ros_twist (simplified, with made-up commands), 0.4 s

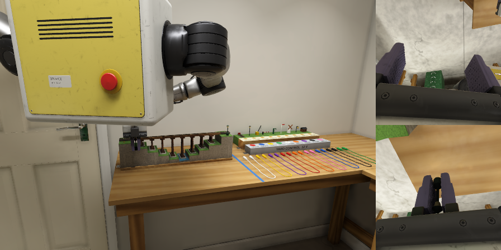R 346 77 133, 0 0 -100, 38 -92 0, 12. L 302 409 602, 0 0 -100, 0 -100 0, 94. Base. Camera -502 -285 444, 96 16 -24, 16 -99 0

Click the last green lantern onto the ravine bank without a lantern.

right_twist: {linear: {x: 0.117, y: 0.159, z: 0.068}, angular: {x: 0.00, y: 0.00, z: 0.00}}
right_gripper: {position: 0.000}
left_twist: {linear: {x: 0.000, y: 0.000, z: 0.000}, angular: {x: 0.00, y: 0.00, z: 0.00}}
left_gripper: {position: 0.094}
cmd_vel: {linear: {x: 0.000, y: 0.000}, angular: {z: 0.000}}
